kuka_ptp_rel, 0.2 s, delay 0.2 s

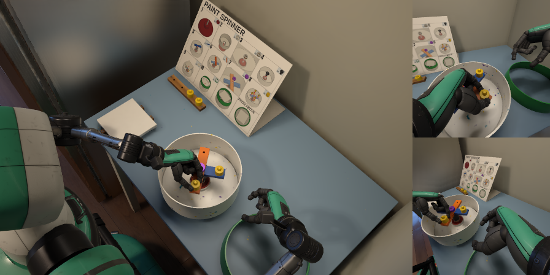R joints 29 34 8 100 84 -99 3, 457 -237 173, -33 55 -77, 86 52 1, 27, tips 15 18 124, 15 75 125, 6 43 74, -10 40 66, -22 39 60. L joints 40 26 -54 130 21 -80 82, 402 -76 137, 2 -57 -82, -100 0 -3, 10, tips 20 -28 124, 15 -61 125, 7 -45 63, -10 -43 56, -22 -42 51. Torso joints 278. Base. Camera 131 -439 1096, 35 40 -85, 77 -64 1

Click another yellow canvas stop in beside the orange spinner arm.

R: GRIP(26.8)
L: PTP_REL {A1 0.23, A2 -0.25, A3 0.08, A4 -0.07, A5 0.13, A6 -0.29, A7 -0.02}
L: GRIP(0.0)
L: SET_index({index_x 0.5, index_y 1.3, index_z -0.2})
L: SET_middle({middle_x 0.0, middle_y 0.1, middle_z -1.3})
